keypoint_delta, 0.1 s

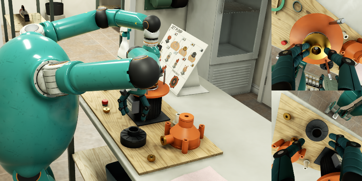R 18 676 1262, 0 100 -1, -83 0 56, 66, tips 0 -42 146, 12 41 147, -12 41 147. L 79 614 1483, 0 100 1, 79 0 -61, 39, tips 0 28 146, 12 -27 147, -12 -27 147. Base. Camera 813, 2 42 91, 100 -4 0

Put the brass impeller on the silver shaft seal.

R500500500496500502504500497t500501500i500500500m500500500 L500500500516500526484500476t500500500i500500500m500500500
